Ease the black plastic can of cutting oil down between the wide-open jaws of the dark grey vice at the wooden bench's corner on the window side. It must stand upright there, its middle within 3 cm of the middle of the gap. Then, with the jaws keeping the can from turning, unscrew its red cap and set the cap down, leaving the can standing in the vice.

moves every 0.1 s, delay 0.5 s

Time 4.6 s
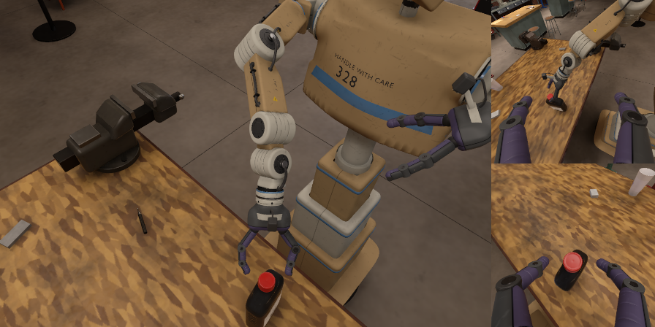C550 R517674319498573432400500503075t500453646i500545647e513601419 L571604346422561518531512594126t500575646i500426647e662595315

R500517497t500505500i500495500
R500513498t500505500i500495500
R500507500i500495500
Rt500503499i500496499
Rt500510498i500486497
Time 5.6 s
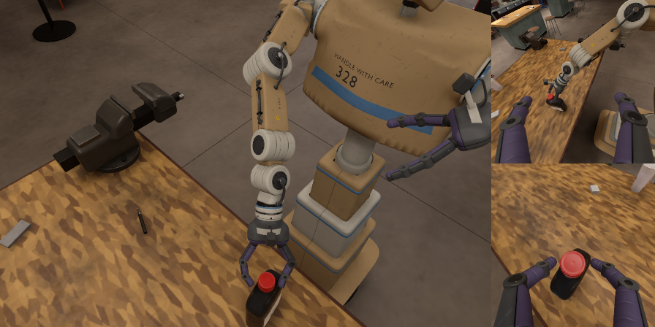C550 R517684315497573432400500504051t500467646i500534646e518611416 L571604345422561518531512594126t500575646i500426647e662595315

Rt500500499i500495500
Rt500514496i500481494
Rt500530486i500458478
Rt500544474i500445459
Ri500445458
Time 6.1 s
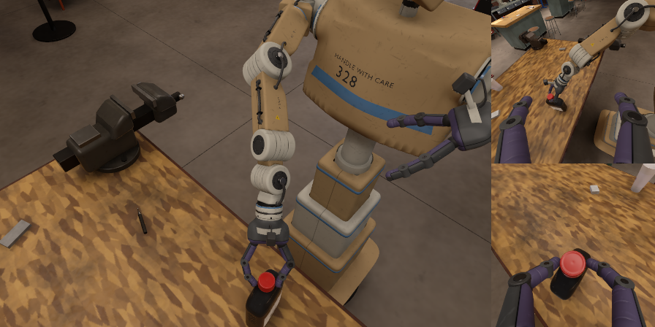C550 R517684315497573431400500504036t500474646i500526647e518611416 L571604345422561518531512594126t500575646i500426647e662595315

Rt500543474i500444457
R501498503t500540476i500445459
Rt500536482i500449468
Rt500530486i500455475
Rt500525490i500462482
Rt500520493i500469487
R500497505
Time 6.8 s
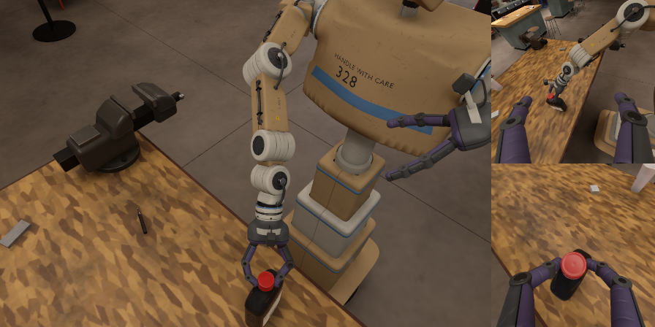C550 R517684315497573431400500504031t500477645i500524646e518611416 L571604345422561518531512594126t500575646i500426647e662595315

R500496506500501500500
hold
R501497504
Rt500524491i500466485
Ri500467485
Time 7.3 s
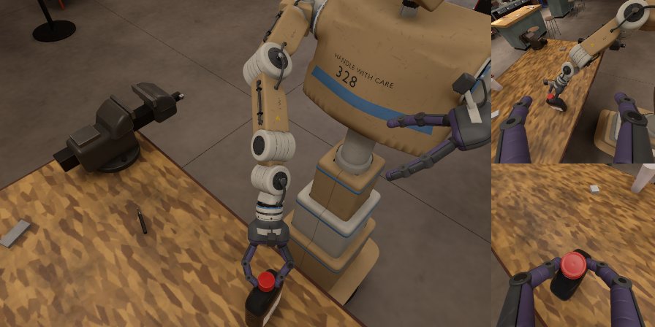C550 R517684315497573431400500504032t500476645i500524646e518610417 L571604345422561518531512594126t500575646i500426647e662595315

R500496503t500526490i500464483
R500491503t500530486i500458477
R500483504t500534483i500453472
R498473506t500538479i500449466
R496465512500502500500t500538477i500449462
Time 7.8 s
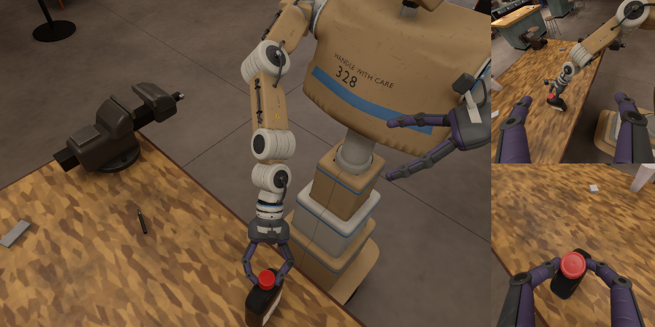C550 R517683316496573432400500505032t500476645i500524646e517610417 L571604345422561518531512594126t500575646i500426647e662595315

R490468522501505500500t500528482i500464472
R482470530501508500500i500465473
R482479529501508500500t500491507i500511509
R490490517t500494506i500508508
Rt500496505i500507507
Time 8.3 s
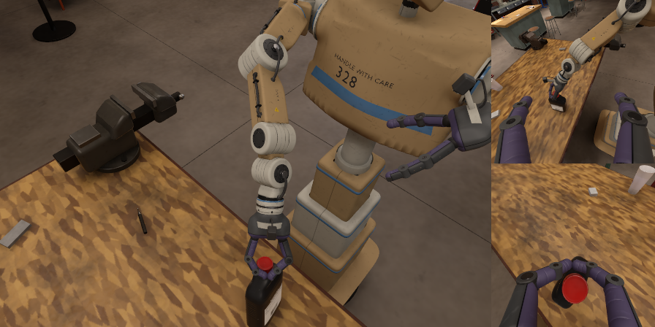C550 R517677317496573431400500505000t500493639i500503638e515604418 L571604345422561518531512594126t500575646i500426647e662595315

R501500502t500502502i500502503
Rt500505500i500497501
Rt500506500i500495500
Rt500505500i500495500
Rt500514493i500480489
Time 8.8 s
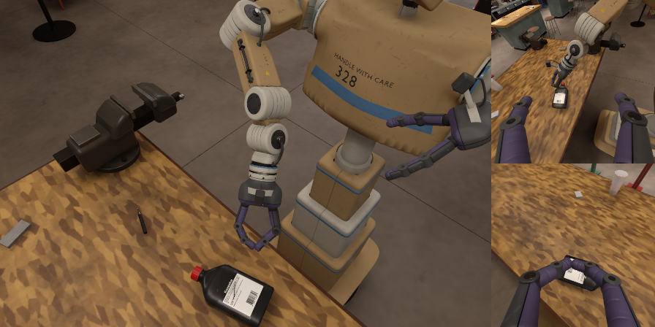C550 R510664328489573432401500516001t500489644i500506643e505591426 L571604346422561518531512594126t500575646i500426647e662595315

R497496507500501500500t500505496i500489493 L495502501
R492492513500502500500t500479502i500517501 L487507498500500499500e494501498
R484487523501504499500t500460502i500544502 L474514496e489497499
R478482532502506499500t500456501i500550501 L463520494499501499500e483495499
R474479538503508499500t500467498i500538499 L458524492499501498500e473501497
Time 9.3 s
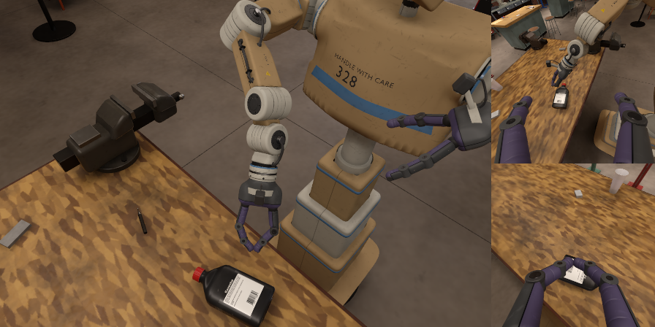C550 R510665328489573433401499516000t500493647i500507647e505591426 L571604345422561518531512594126t500575646i500426647e662595315

R473478540503508498500 L457526490e468507497
R476480535503507498500 L461524491499500499500e470507498
R481483529503506499500 L468518495499501499500e482489502
R483485526503505499500 L473516495e491474506
R482484527502506499500 L472516494500500500500e486470509
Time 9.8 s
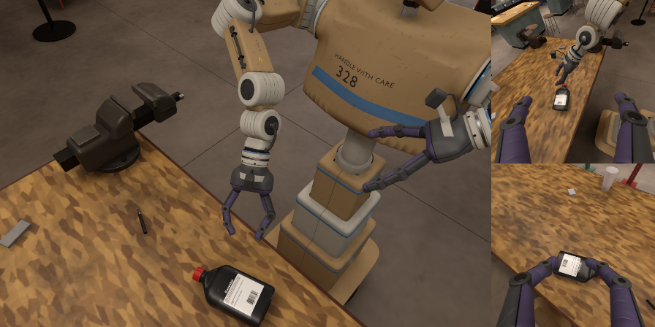C550 R503660337485574435402500522060t500461648i500537649e499586433 L560611343424562518532511594126t500575646i500426647e657593315

R477481534503507499500 L463521491500500499500e471471512
R473479539503508499500 L456525489499500499500e460479513
R470478541503508499500 L454527489499500499500e452489515
R471478540503508498500 L455526490499500499500e450502515
R472477541504509498500 L455526489499501499500e447511517
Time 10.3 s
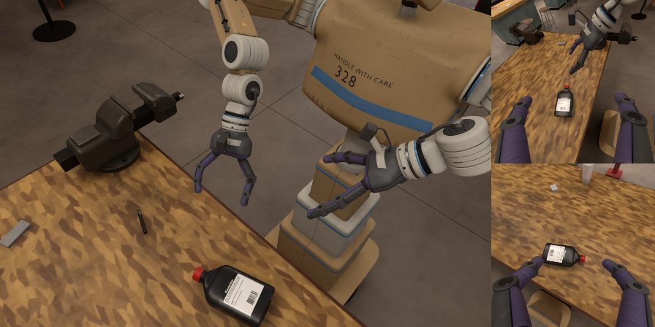C550 R491650354479577440406501534094t500444646i500555647e492577446 L540624338427565520534510593126t500575646i500426647e644589315

R474477540504508499500 L456526490499501499500e446518520
R476479537503507499500 L459524491499500499500e448524523
R479482531503507499500 L465521492499500499500
R485487522503505499500 L475514495
R492492513502503500500 L486508498
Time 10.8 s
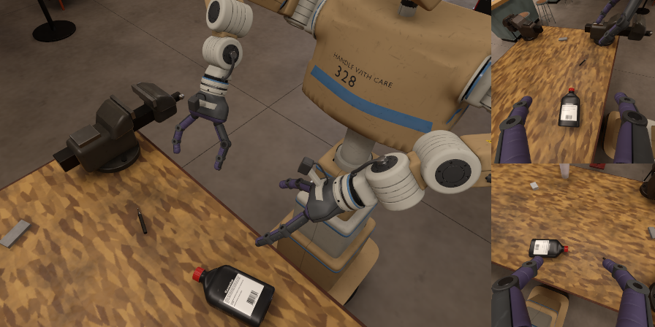C550 R476640374473580447412501547094t500444646i500555647e487570464 L517638332430568520536509593126t500575646i500426647e623580322

R499495505 L496502499
R502497501
hold
L502499501
hold
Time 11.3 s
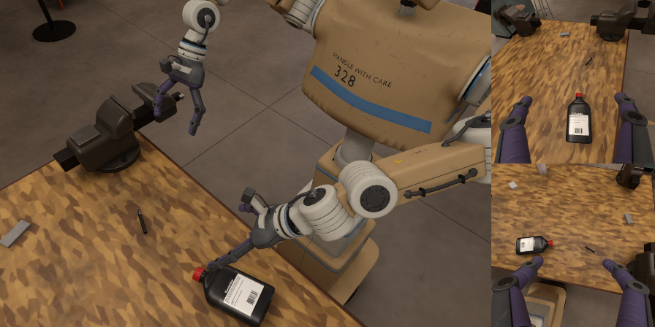C550 R463630392469584455418501558094t500444646i500555647e486566478 L496651326433571521538508592126t500575646i500426647e599591334

hold
R503499499 L504498501
R504499498 L505497502
R503499498
hold
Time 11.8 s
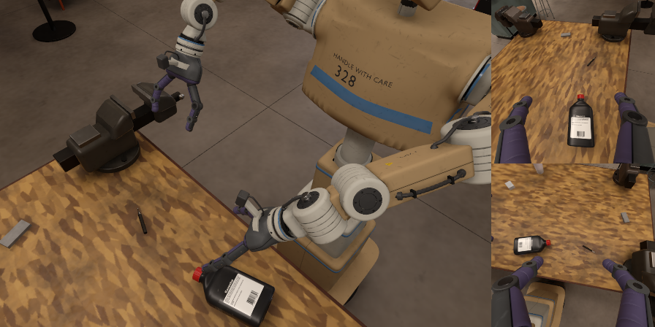C550 R462629394468584456419500559094t500444646i500555647e487566479 L494652326432570521537509592126t500575646i500426647e597593335

hold
hold
R502500501 L503500501
R502503501e498509497 L503504500e496507503
R502508500e497517496 L503509500e496512504
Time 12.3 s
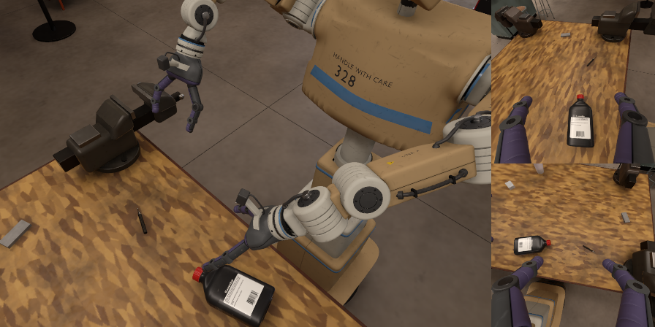C550 R462630393468584456419500559094t500444646i500555647e487566478 L495651326432570521537509592126t500575646i500426647e598592334

R502512500e496522496 L502513501e496517503
R502516500e496525496 L502516501500500500500e497521502
R502521500e496528496 L503520501e497524502
R502524500e495530496 L503524501e497527502
R502524501e495529496 L502524501e496527502
R502521501e497526496 L502521501e496525502
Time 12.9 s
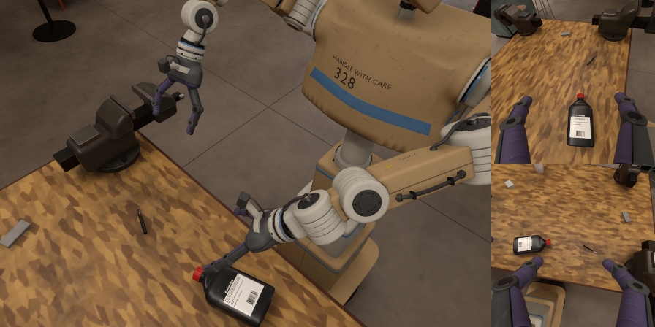C550 R462632393468584456419500559094t500444646i500555647e486569478 L495654326432570521537509592126t500575646i500426647e598594335

R502521501e497526496 L503521501e497525501
R502519500e498524496 L503519501e497523501
R502518500e498524496 L503519500e497523502
R502520500e498525496 L503520500e497524502
R502519500e498524496 L502518501e497524501
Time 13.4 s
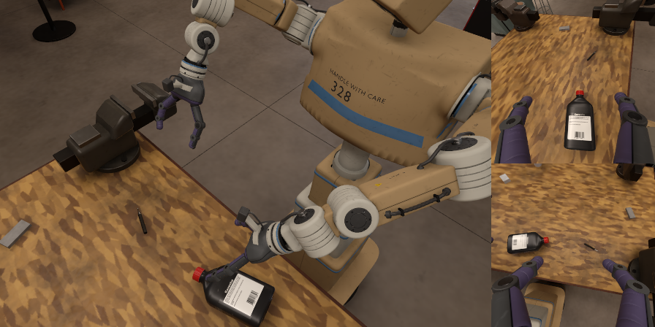C550 R462646393468584456419500559094t500444646i500555647e483587477 L495668326432571521537509592126t500575646i500426647e597608335

R502517500e498523496 L502516501e497523501
R502518500e498523496 L503518500e497523501
R502519501e498524496 L503519500e497523502
R502519501e498524496 L502519500e497523502
R502519500e498524496 L502519501e497524501
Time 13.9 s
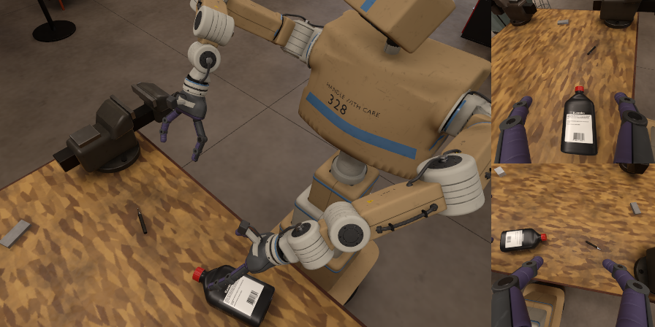C550 R462657393468584456419500559094t500444646i500555647e482598477 L495679326432571521537509592126t500575646i500426647e597617334

R502519500e498525496 L502520501e497525501
R501519500e498526496 L502520500e497524501
R502520500e497527496 L503521501e497524500
R502520500e497525496 L502519501e497524500
R502519501e498524496 L502518500e497523500
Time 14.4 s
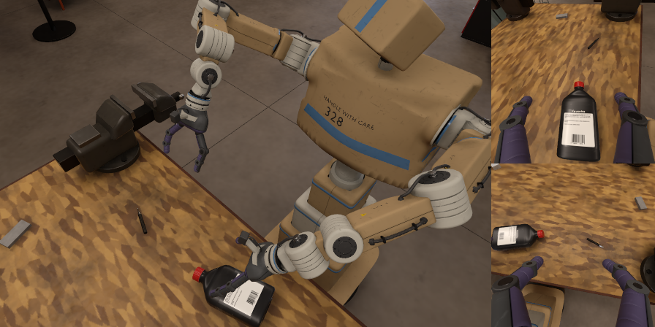C550 R462668393468584456419500559094t500444646i500555647e481610477 L495689326432571521537509592126t500575646i500426647e597627334

R502519501e497526496 L503520501e497524500
R502519500e497526495 L503519501e497523500
R502517500e498524495 L502516500e497521500
R502513500e498523495 L502513500e498519501
R502507500e499518495 L502508501e498514501
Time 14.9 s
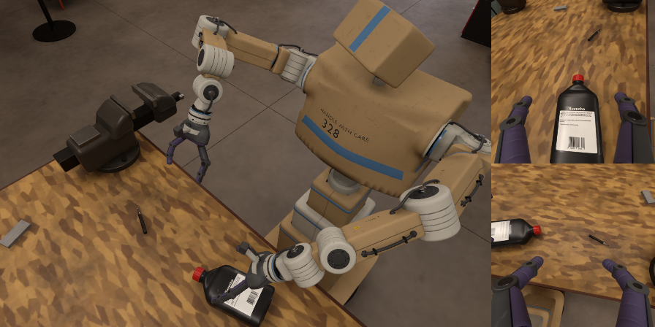C550 R462680393468584456419500559094t500444646i500555647e480624476 L495701326432571521537509592126t500575646i500426647e597639334

R502503500e498512496
hold
hold
hold
hold
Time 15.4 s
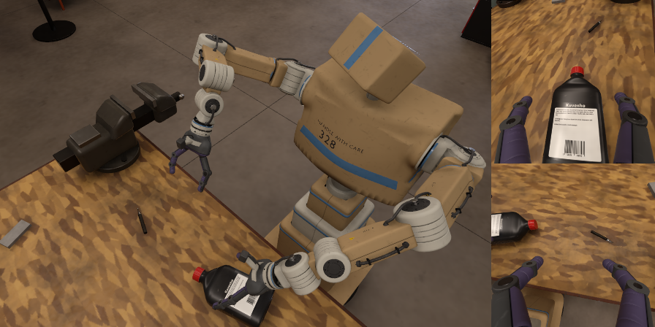C550 R462690393468584456419500559094t500444646i500555647e479637475 L495712326432570521537509592126t500575646i500426647e597648333

L502500500
L499505501
L496511503
L493517504
L492520505
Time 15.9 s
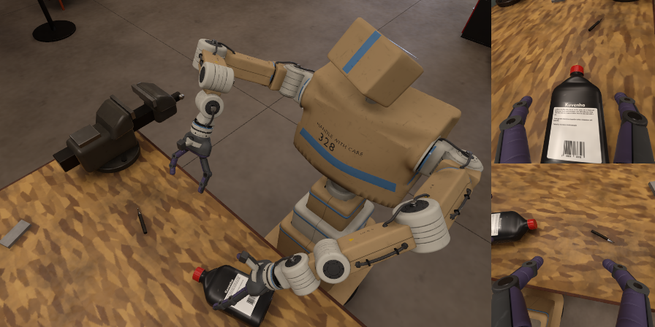C550 R462691393468584456419500559094t500444646i500555647e478640475 L495713326432571521537509592126t500575646i500426647e597650333

L495518503
L499515501
L501514501
L502513501
L502512501
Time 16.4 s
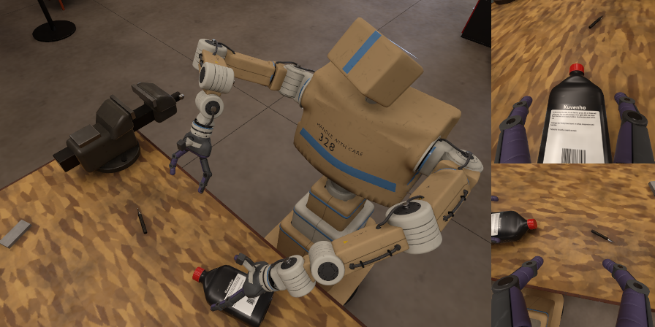C550 R462691393468584456419500559094t500444646i500555647e478640474 L492718327432571521537509592126t500575646i500426647e594654334

L502509500
L502505501
hold
hold
L503498500t500495500i500505500
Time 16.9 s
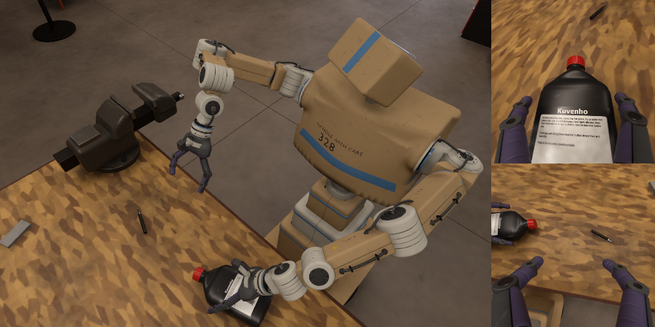C550 R462691393468584456419500559094t500444646i500555647e478640474 L490727328432571521537509592126t500575646i500426647e591662336

hold
Lt500495500i500505500
Lt500496500i500504500
Li500505500
Lt500497500
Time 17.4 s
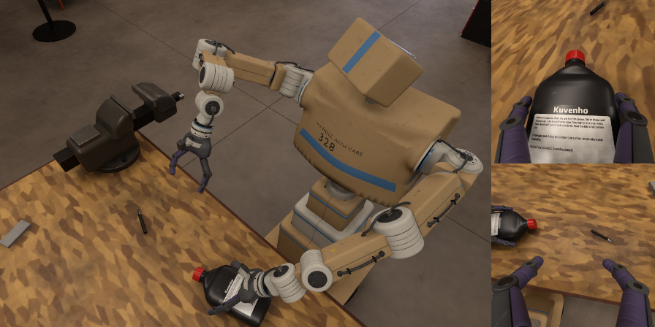C550 R462691393468584456419500559094t500444646i500555647e478640474 L490730328432571521537509592126t500574646i500427647e591664336

Lt500502500i500504500
Li500504500
Lt500495502i500508502
Lt500487503i500518503
Lt500481503i500526503
Li500526502
